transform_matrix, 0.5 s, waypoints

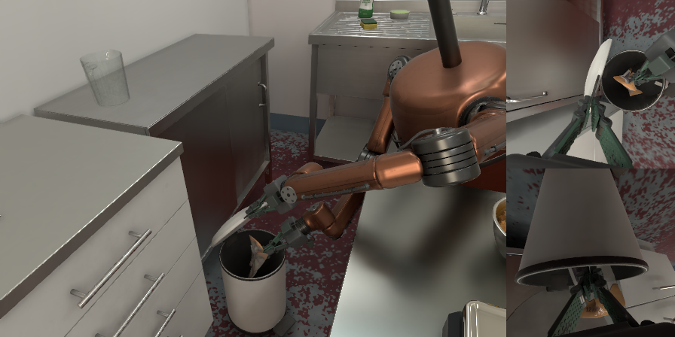R 808 128 338, 81 5 -59, -16 98 -12, 2. L 828 155 574, 58 -40 -71, -47 55 -69, 5. Camera 854 1012 1316, -3 -83 -56, -100 8 -6
right matrix: -0.569 -0.155 0.807 0.808 -0.189 0.980 0.055 0.128 -0.800 -0.121 -0.588 0.338; gripper: 0.002
left matrix: -0.662 -0.469 0.584 0.828 -0.737 0.548 -0.396 0.155 -0.134 -0.693 -0.708 0.574; gripper: 0.005

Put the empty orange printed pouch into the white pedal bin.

right matrix: -0.570 -0.155 0.807 0.808 -0.189 0.980 0.055 0.128 -0.800 -0.122 -0.588 0.338; gripper: 0.049
left matrix: -0.661 -0.460 0.593 0.828 -0.739 0.537 -0.408 0.155 -0.130 -0.707 -0.695 0.575; gripper: 0.000
